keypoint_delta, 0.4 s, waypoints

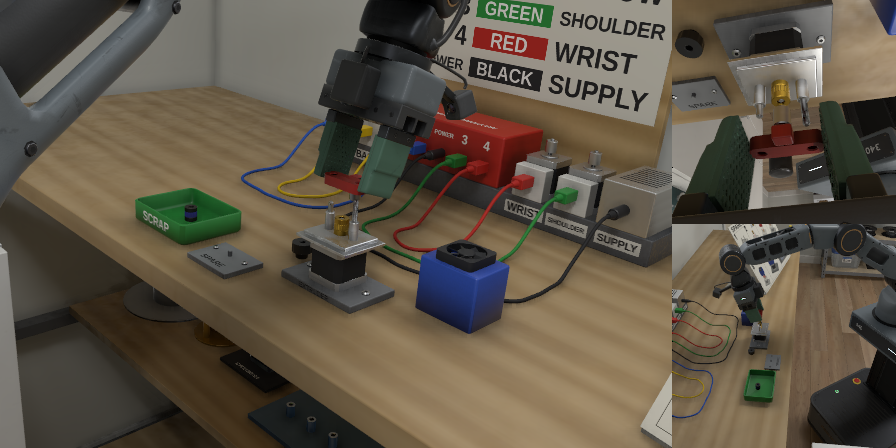R 32 201 651, -24 94 -23, 71 1 -71, 45. Camera 1193, 3 36 93, 100 -7 0

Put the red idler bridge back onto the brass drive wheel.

R500501500509500492492500508
